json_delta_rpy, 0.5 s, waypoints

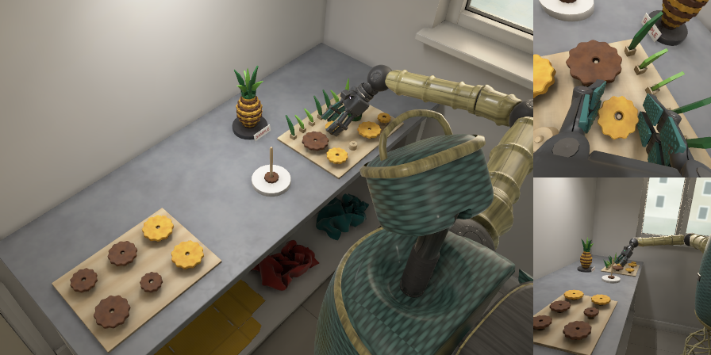R 726 -559 833, 35 55 -76, 84 -55 -1, 59. Base. Camera -132 499 1997, 51 -45 -73, -66 -75 -1

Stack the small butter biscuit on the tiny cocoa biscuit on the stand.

{"arm": {"position": {"x": -1.2, "y": 8.0, "z": 29.8}, "rotation": {"roll": 0.1, "pitch": 0.0, "yaw": -1.0}, "grip": 0.51}}
